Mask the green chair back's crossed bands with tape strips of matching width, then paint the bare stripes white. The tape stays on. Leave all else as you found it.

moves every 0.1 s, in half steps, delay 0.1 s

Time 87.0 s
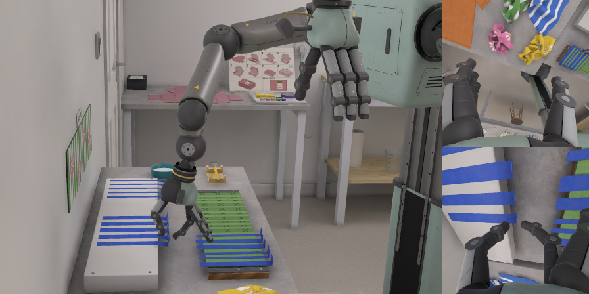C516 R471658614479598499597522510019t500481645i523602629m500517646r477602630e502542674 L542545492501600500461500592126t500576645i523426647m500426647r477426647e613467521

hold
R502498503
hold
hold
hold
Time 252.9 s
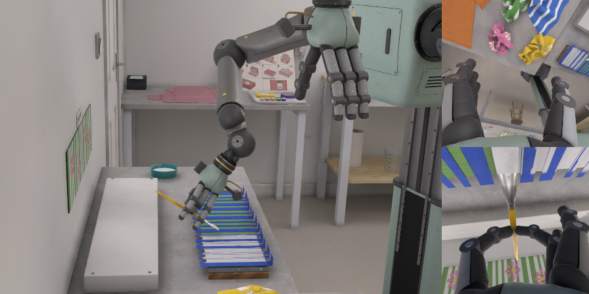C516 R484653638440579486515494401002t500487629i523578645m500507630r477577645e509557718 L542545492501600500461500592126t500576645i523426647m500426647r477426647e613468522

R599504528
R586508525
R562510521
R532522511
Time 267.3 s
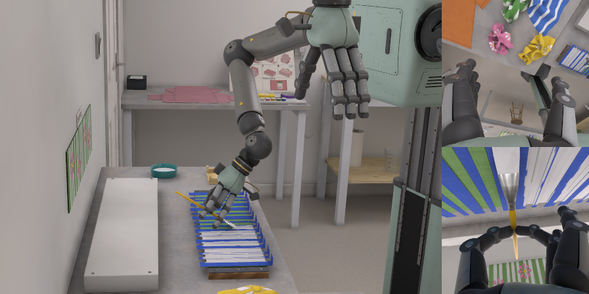C516 R492658653440578486515494401002t500488629i523578645m500507630r477577645e516558733 L542545492501600500460500592126t500576645i523426647m500426647r477426647e612467522

R435498493
R437498494
R437498494
R439496493
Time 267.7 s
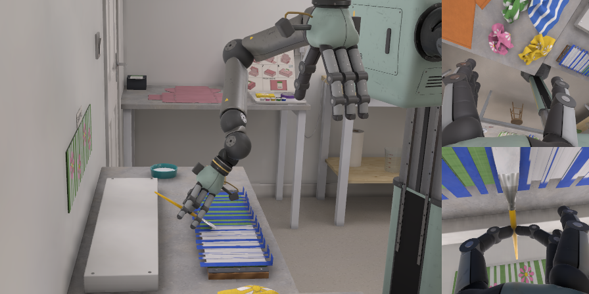C516 R478658652440579486515494401002t500488629i523578645m500507630r477577645e515558732 L542545492501600500461500592126t500576645i523426647m500426647r477426647e612467522

R453496496e487494482
R470494497
R492478498
R514464503
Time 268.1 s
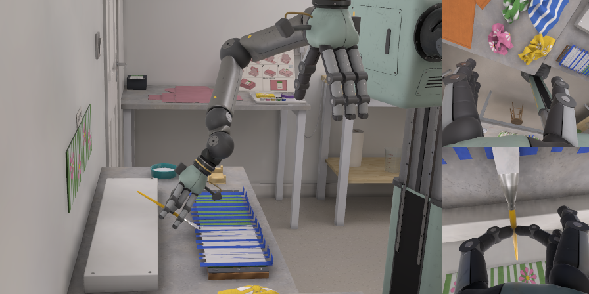C516 R467658651440579486515494401002t500488629i523578645m500507630r477577645e513557729 L542545492501600500460500592126t500576645i523426647m500426647r477426647e612468522

R552470515
R588486525
R603496530e519498531
R606500531e515496524
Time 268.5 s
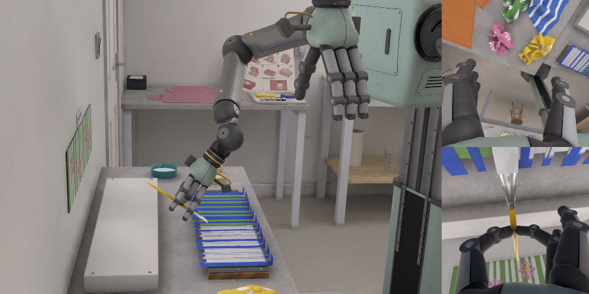C516 R477653653440578486515494401002t500488629i523578645m500507630r477577645e516555735 L542545492501600500461500592126t500576645i523426647m500426647r477426647e612468522

R601504527e508496514
R598506526e500498500
R583506524e491500485
R561510519e491514477
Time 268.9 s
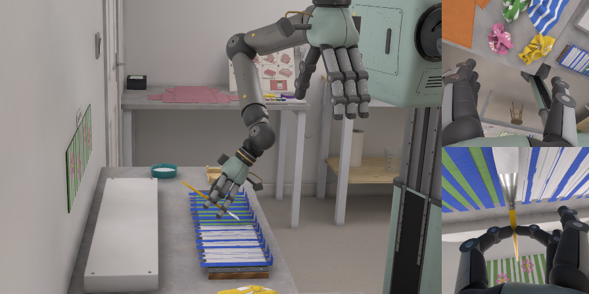C516 R499653659440579486515494401002t500488629i523578645m500507630r477577645e518554739 L542545492501600500460500592126t500576645i523426647m500426647r477426647e612468522

R530520510e501524486
R508528505e510528496
R487518498e513518506
R477506498
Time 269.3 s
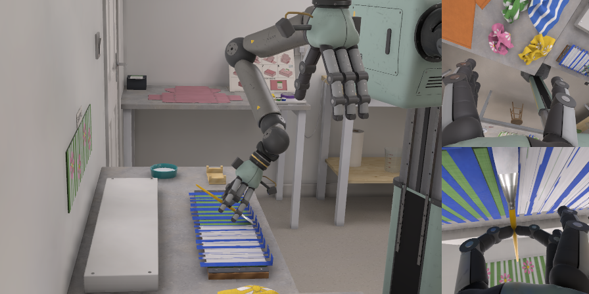C516 R507657662440579486515494401002t500488629i523578645m500507630r477577645e518558736 L542545492501600500460500592126t500576645i523426647m500426647r477426647e612468522

R461498498
R450498495
R439498496
R436498495
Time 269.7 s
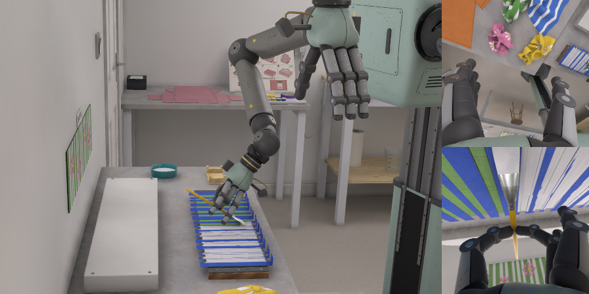C516 R498658661440578486515494401002t500488629i523578645m500507630r477577645e520558739 L542545492501600500461500592126t500576645i523426647m500426647r477426647e612468522

R434498496
R439498496
R437498494
R435498493
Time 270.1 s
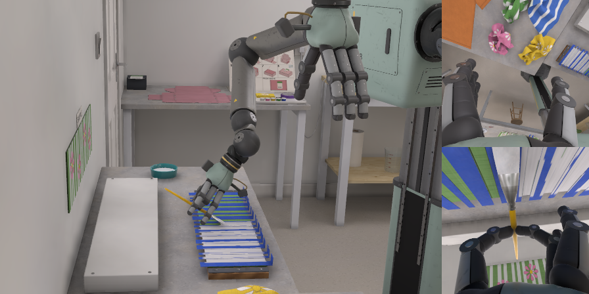C516 R484658660440579486515494401002t500488629i523578645m500507630r477577645e520557739 L542545492501600500461500592126t500576645i523426647m500426647r477426647e612468522

R437498494
R437496494e482494478
R452496494
R471494499
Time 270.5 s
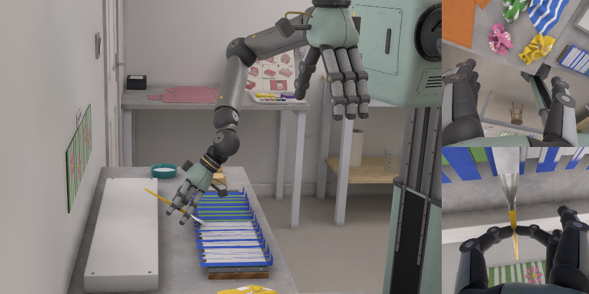C516 R470658658440579486515494401002t500488629i523578645m500507630r477577645e517557736 L542545492501600500461500592126t500576645i523426647m500426647r477426647e612468522

R493480500
R508466502
R510472501
hold
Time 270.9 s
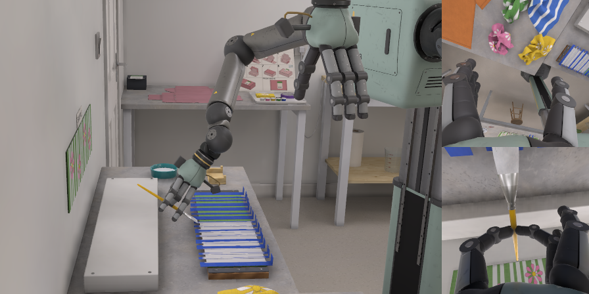C516 R467654658440579486515494401002t500488629i523578645m500507630r477577645e517555737 L542545492501600500461500592126t500576645i523426647m500426647r477426647e612468522

hold
hold
R501498502
R504496502501500502500
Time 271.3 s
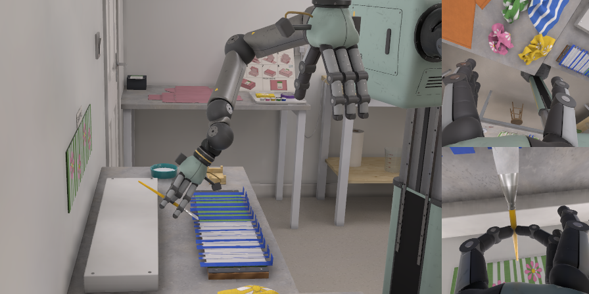C516 R467653658440579486515494401002t500488629i523578645m500507630r477577645e517555737 L542545492501600500460500592126t500576645i523426647m500426647r477426647e612468522

R513484506500506504500
R525472513500512507500
R532458529498518513500
R533452550501522516500
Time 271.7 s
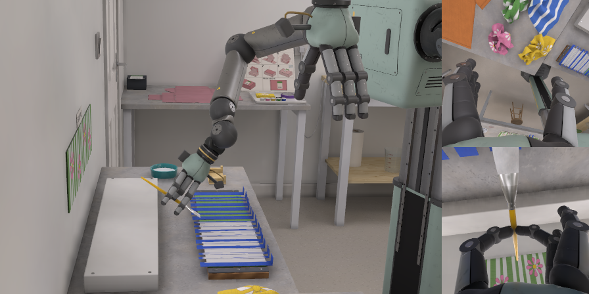C516 R469650659437577489511494401002t500488629i523578645m500507630r477577645e518554738 L542545492501600500461500592126t500576645i523426647m500426647r477426647e612468522

R514468576500514512500
R492488597500506504500
R476498606
R473502608e540458553
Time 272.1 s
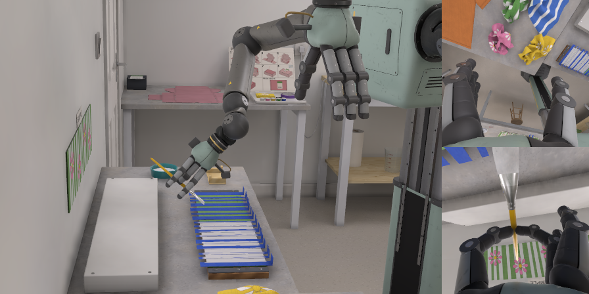C516 R472643674430572496501495400002t500488629i523578645m500507630r477577645e524548749 L543545492501600500460500592126t500576645i523426647m500426647r477426647e612468522

R474502607
R475500605
R479500602
R476500606
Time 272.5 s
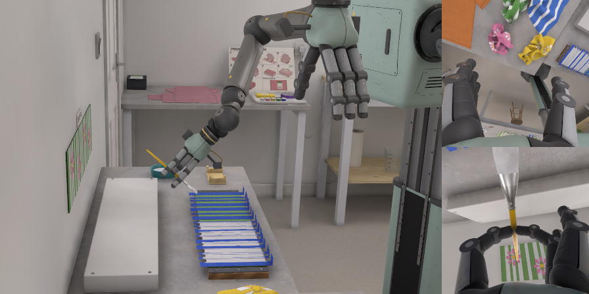C516 R466644697431572496501495400002t500488629i523578645m500507630r477577645e534540760 L542545492501600500460500592126t500576645i523426647m500426647r477426647e612468522

R476502606
R476502602
R475500605
R477500604
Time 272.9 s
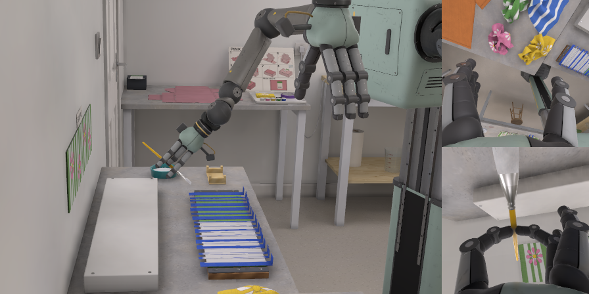C516 R460645721431572496501495400002t500488629i523578645m500507630r477577645e542535766 L542545493501600500460500592126t500576645i523426647m500426647r477426647e612468522

R478500605
R477500601
R477500604
R477500604
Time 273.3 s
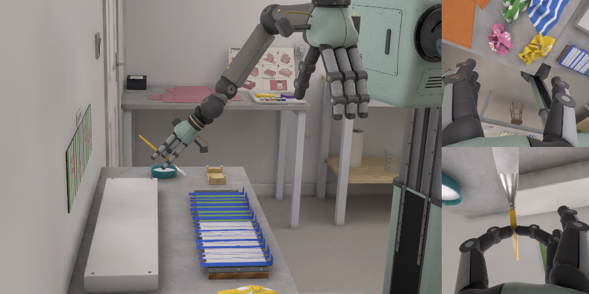C516 R454645744431572496501495400002t500488629i523578645m500507630r477577645e546532769 L542545493501600500461500592126t500576645i523426647m500426647r477426647e612468522

R476500602
R477500601
R479500602
R477500601
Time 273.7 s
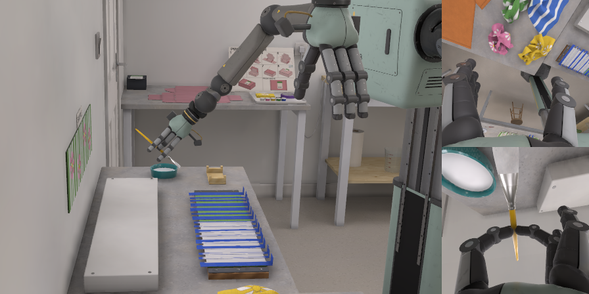C516 R449646766431572495501495400002t500488629i523578645m500507630r477577645e546533769 L542545493501600500461500592126t500576645i523426647m500426647r477426647e612468522

R484500578
R490498553
R495496526501500502500e485510491
hold
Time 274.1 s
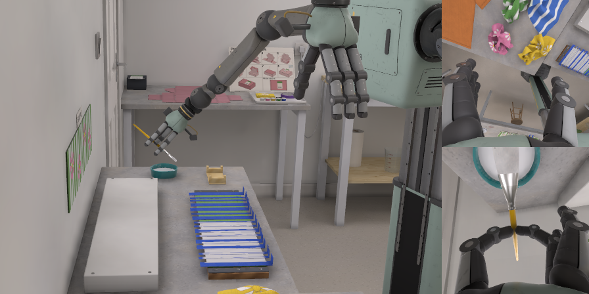C516 R444646784431572495501495400002t500488629i523578645m500507630r477577645e542537766 L542545493501600500461500592126t500576645i523426647m500426647r477426647e612468522

hold
hold
hold
R503498501
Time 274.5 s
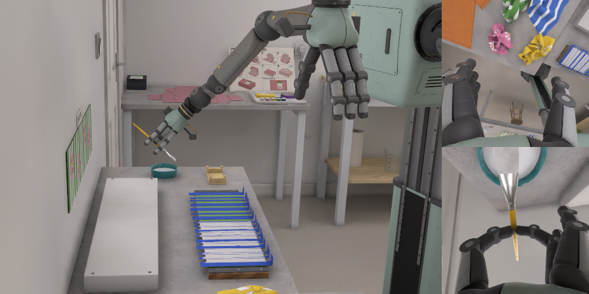C516 R444646785430572496501495400002t500488629i523578645m500507630r477577645e542537766 L542545492501600500461500592126t500576645i523426647m500426647r477426647e612468522

R500498500
R483502503
R465508508
R459526509
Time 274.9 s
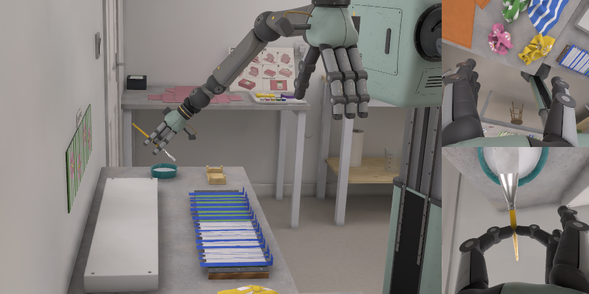C516 R442646785430572496501495400002t500488629i523578645m500507630r477577645e540539765 L542545493501600500461500592126t500576645i523426647m500426647r477426647e612468522

R466542507
R482546502
R496540500
R503522501
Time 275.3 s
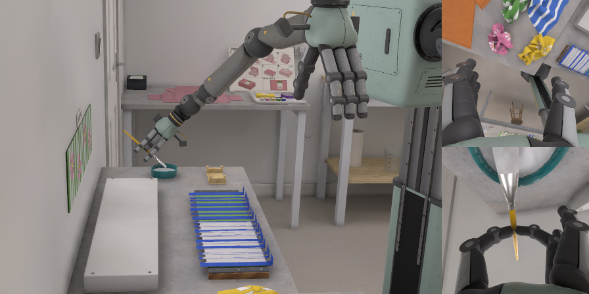C516 R435655787430572495501495400002t500488629i523578645m500507630r477577645e533552756 L542545493501600500461500592126t500576645i523426647m500426647r477426647e612468522

hold
R503496498
R502494496
R502484499
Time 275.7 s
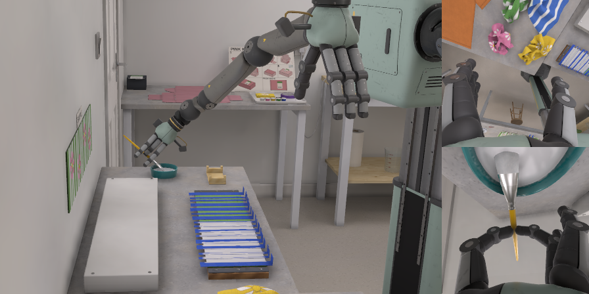C516 R435658787430571495501495400002t500488629i523578645m500507630r477577645e533557753 L542545493501600500460500592126t500576645i523426647m500426647r477426647e612468522

R502472499
R503466501m500486490
R504468500
R503474498
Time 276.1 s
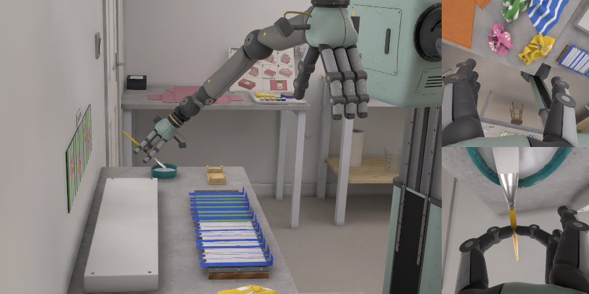C516 R435653787430571496501495400002t500488629i523578645m500507630r477577645e533551757 L542545493501600500461500592126t500576645i523426647m500426647r477426647e612468522

R503480498
R502484499
R503486498
R507482481
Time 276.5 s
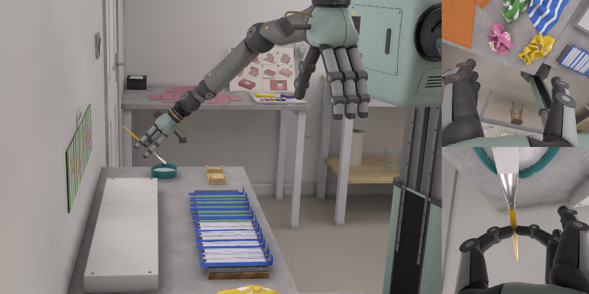C516 R435649787430571496501495400002t500488629i523578645m500507630r477577645e535546759 L542545493501600500460500592126t500576645i523426647m500426647r477426647e612468522

R514476461
R527476437499498498500
R541480414499496498500
R548488402501496497500
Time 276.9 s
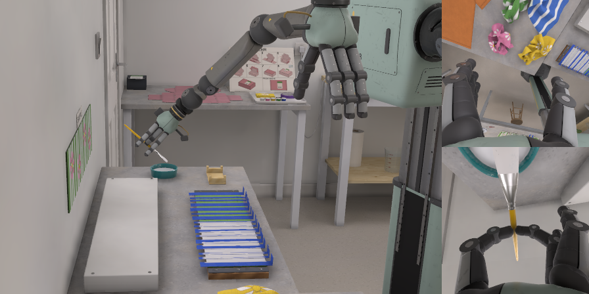C516 R438646779431572495501495400002t500488629i523578645m500507630r477577645e539539764 L542545493501600500461500592126t500576645i523426647m500426647r477426647e612468522

R553494399501496497500
R554498401499496498500
R553500404498496497500
R553500406500494496500
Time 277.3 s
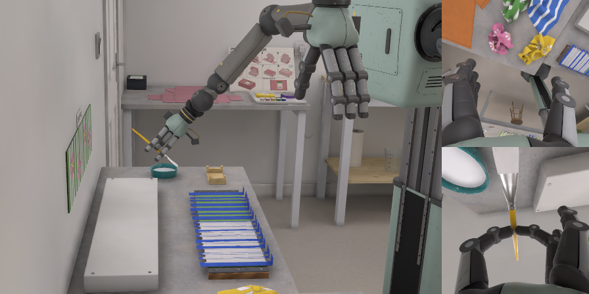C516 R449645758432573494504495400002t500488629i523578645m500507630r477577645e546532769 L542545493501600500460500592126t500576645i523426647m500426647r477426647e612468522

R553498404
R553496404499496498500
R556498400499496498500
R554498405501496497500
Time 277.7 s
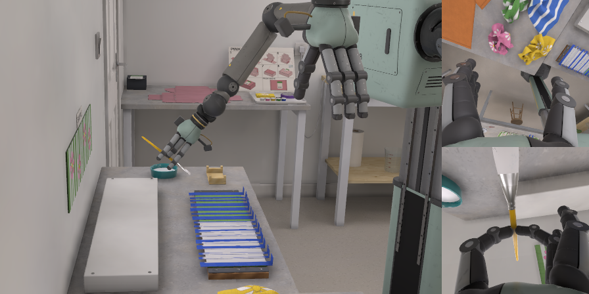C516 R460645737434575491507495400002t500488629i523578645m500507630r477577645e548531770 L542545493501600500461500592126t500576645i523426647m500426647r477426647e612468522

R553498404500494496500
R552498405
R553500404499496498500
R555500403501496497500e465520482
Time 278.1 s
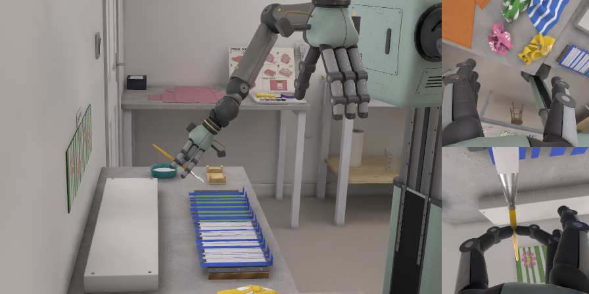C516 R471645716436576489510495401002t500488629i523578645m500507630r477577645e546532769 L542545492501600500461500592126t500576645i523426647m500426647r477426647e612468522

R553500406501496497500
R553496399499496498500
R558502403500496496500
R555504410500496496500
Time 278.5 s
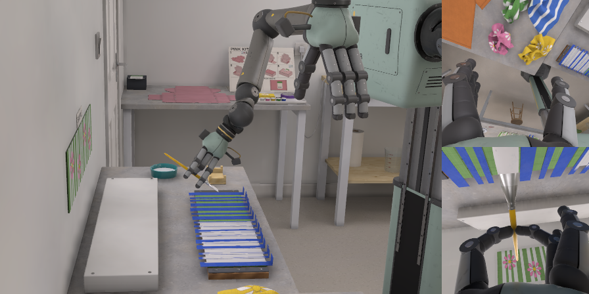C516 R483645694438577487513494401002t500488629i523578645m500507630r477577645e538537764 L542545492501600500460500592126t500576645i523426647m500426647r477426647e612468522

R560508414501496497500
R563516423e455548450
R564524440e459548448
R553522456
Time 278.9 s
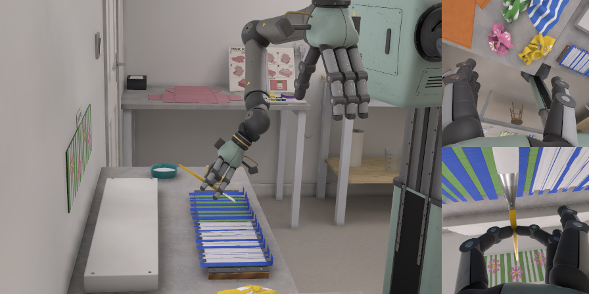C516 R495647676440579486515495401002t500488629i523578645m500507630r477577645e529546755 L542545492501600500461500592126t500576645i523426647m500426647r477426647e612468522

R543518467
R523510484
R510504496
hold
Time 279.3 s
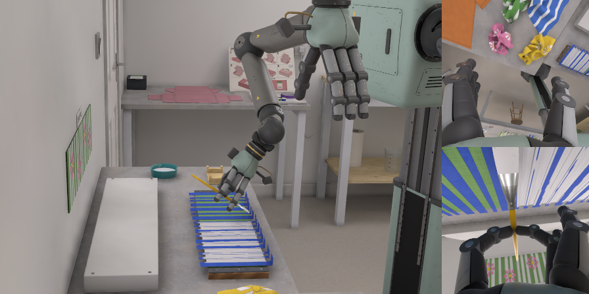C516 R504651668440579486515495401002t500488629i523578645m500507630r477577645e524554747 L542545492501600500461500592126t500576645i523426647m500426647r477426647e612468522

hold
hold
hold
hold
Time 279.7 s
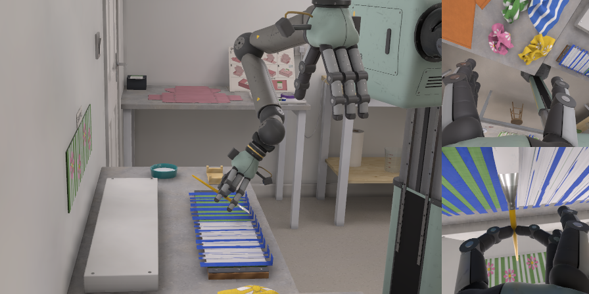C516 R504652668440579486515495401002t500488629i523578645m500507630r477577645e524554747 L542545492501600500460500592126t500576645i523426647m500426647r477426647e612468522

R514508503e503512498
R521520504e507526493
R514530503
R501530502
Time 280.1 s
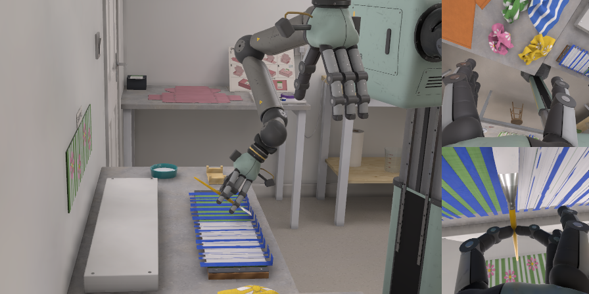C516 R506654669440579486515495401002t500488629i523578645m500507630r477577645e525557746 L542545492501600500460500592126t500576645i523426647m500426647r477426647e612468522

R489520497498500501500
R476506496
R463498497
R451498497
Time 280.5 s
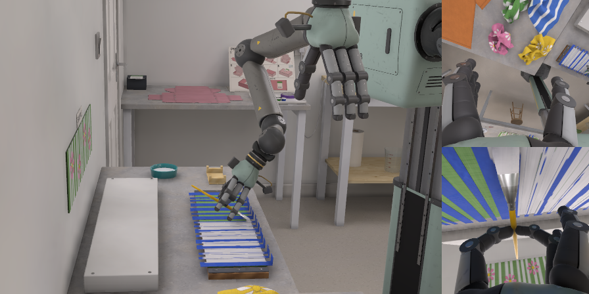C516 R503658668440578486515494401002t500488629i523578645m500507630r477577645e525559745 L542545492501600500461500592126t500576645i523426647m500426647r477426647e612468522

R441498496
R439498496
R437498494
R435498493
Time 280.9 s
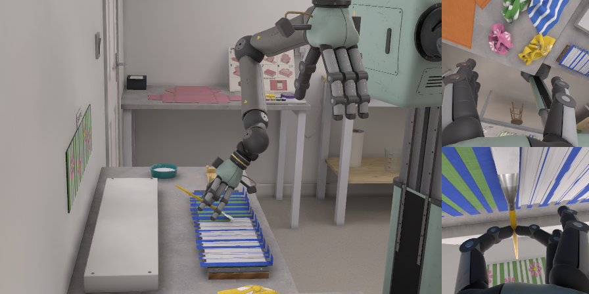C516 R491658667439578486515494401002t500488629i523578645m500507630r477577645e525556746 L542545492501600500461500592126t500576645i523426647m500426647r477426647e612468522

R437498494
R437498494
R437498494e480496479
R440498495
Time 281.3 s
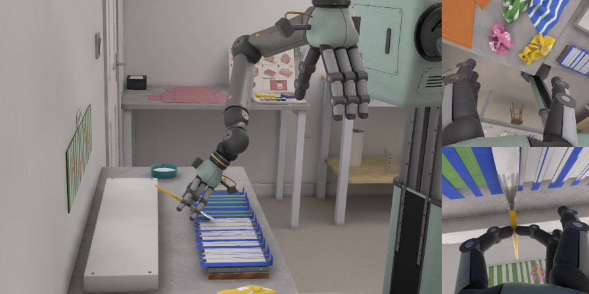C516 R476658666439578486515494401002t500488629i523578645m500507630r477577645e523556743 L542545492501600500461500592126t500576645i523426647m500426647r477426647e612468522

R450496495
R468494498
R493480500
R517464504
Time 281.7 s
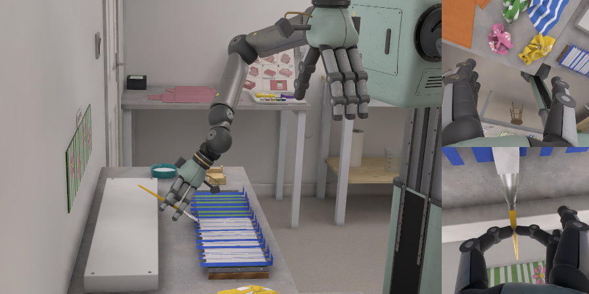C516 R466658665440578486515494401002t500488629i523578645m500507630r477577645e520555740 L542545492501600500460500592126t500576645i523426647m500426647r477426647e612468522

R553470517
R586486529
R600496537
R603500538e527490533
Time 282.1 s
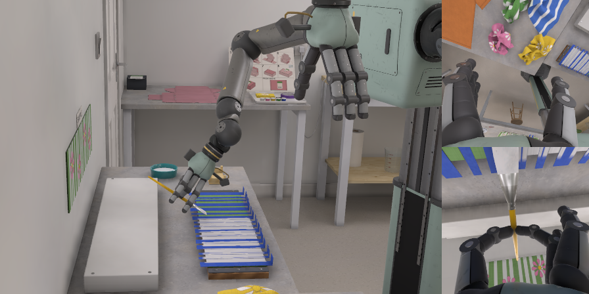C516 R476653668440578486515494401002t500488629i523578645m500507630r477577645e524552747 L542545492501600500461500592126t500576645i523426647m500426647r477426647e612468522

R601502534e525496525
R595502533
R582506530
R563512522
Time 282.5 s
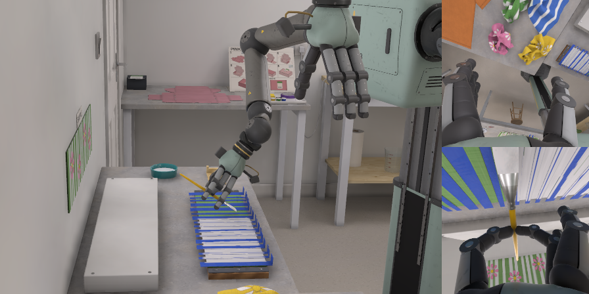C516 R497653676440579486515494401002t500488629i523578645m500507630r477577645e530551754 L542545492501600500461500592126t500576645i523426647m500426647r477426647e612468522

R531520512
R505528504
R486520497
R476506496
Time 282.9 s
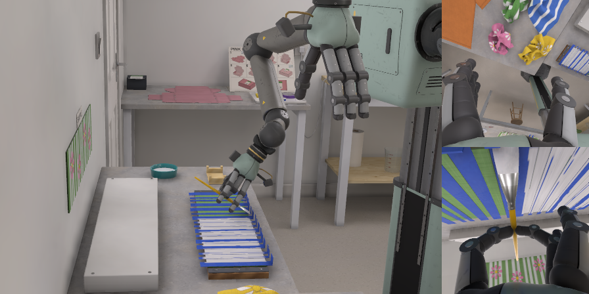C516 R505657679440578486516494401002t500488629i523578645m500507630r477577645e532555753 L542545492501600500460500592126t500576645i523426647m500426647r477426647e612468522

R462498495
R449498496
R440498495
R439498496
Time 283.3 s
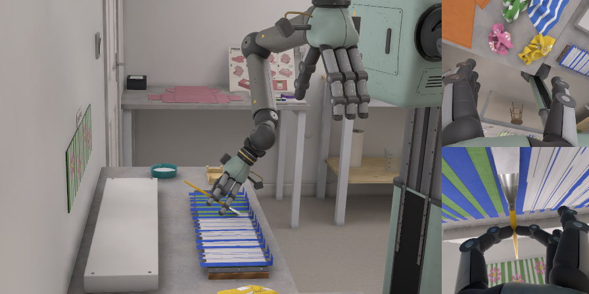C516 R497658678439578486515494401002t500488629i523578645m500507630r477577645e530554753 L542545492501600500461500592126t500576645i523426647m500426647r477426647e612468522

R437498494e480490487
R437498494
R437498494
R437498494
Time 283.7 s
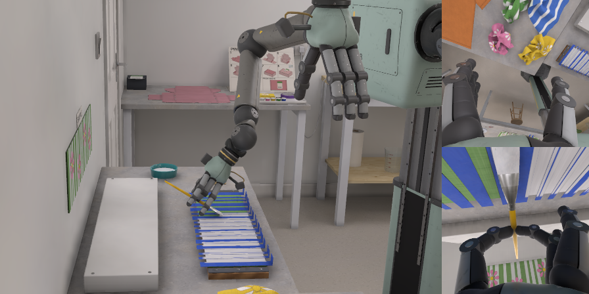C516 R483658676439578486515494401002t500488629i523578645m500507630r477577645e527552751 L542545492501600500460500592126t500576645i523426647m500426647r477426647e612468522

R437496494
R440496495
R452498494
R470496497
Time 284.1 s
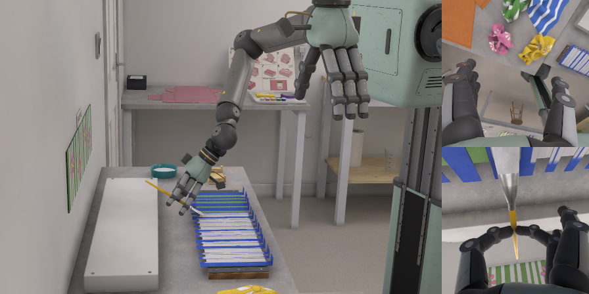C516 R468658675440578486515494401002t500488629i523578645m500507630r477577645e524552747 L542545492501600500460500592126t500576645i523426647m500426647r477426647e612468522

R490478499
R508464502
R511472503
hold
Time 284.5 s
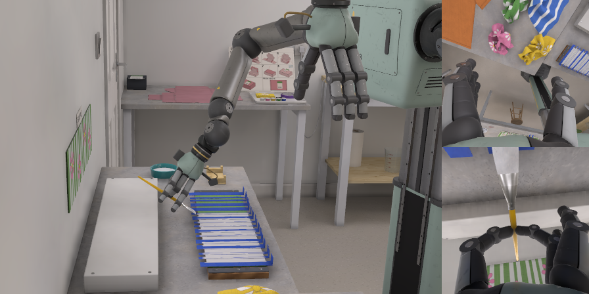C516 R465655674440578486515494401002t500488629i523578645m500507630r477577645e524550748 L542545492501600500461500592126t500576645i523426647m500426647r477426647e612468522

R502498499t500508495m500485489
hold
hold
hold
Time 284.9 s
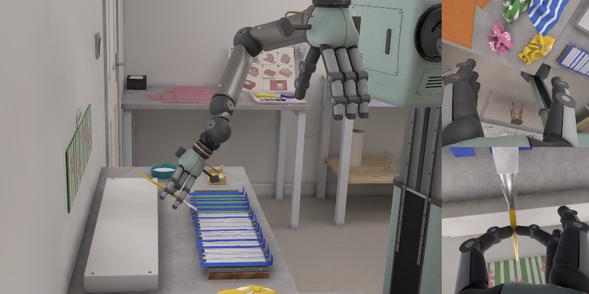C516 R465653674440578486515494401002t500488629i523578645m500507630r477577645e524550748 L542545492501600500460500592126t500576645i523426647m500426647r477426647e612468522

hold
hold
R502498499
hold
